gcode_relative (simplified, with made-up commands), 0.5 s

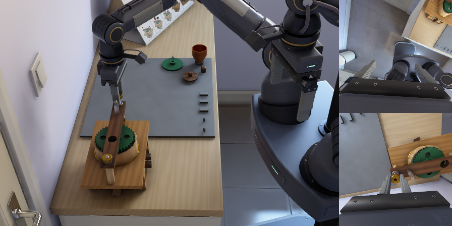R 556 -253 207, 0 -1 -100, 42 91 -1, 24. L 268 220 493, 0 0 -100, 0 -100 0, 110. Base. Camera 653 864 1070, -17 -74 -65, -97 25 -4

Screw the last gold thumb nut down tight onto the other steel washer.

T1 G91 G1 X0.0 Y0.2 Z-11.2 A0.0 B0.0 C0.0 S0.0
